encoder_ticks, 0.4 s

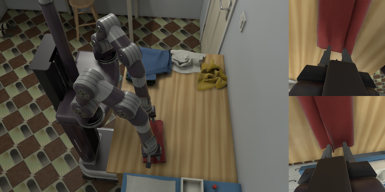R joints 13 17 88 64 32 4 -144, 364 -254 848, 14 0 -99, 98 16 14, 38. L joints -44 28 72 68 -44 9 7, 318 -32 848, 14 1 -99, -98 -16 -14, 38. Torso joints 826. Base. Camera 375 -737 2140, -7 56 -83, 99 11 -1
2201,2239,3044,2779,2407,2093,407,38,1542,2368,2867,2819,1551,2147,2124,38,826,0,0,2048

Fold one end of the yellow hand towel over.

2184,2395,2624,3116,2300,2074,551,38,1582,2505,2461,3148,1754,2108,1868,38,826,0,0,2048
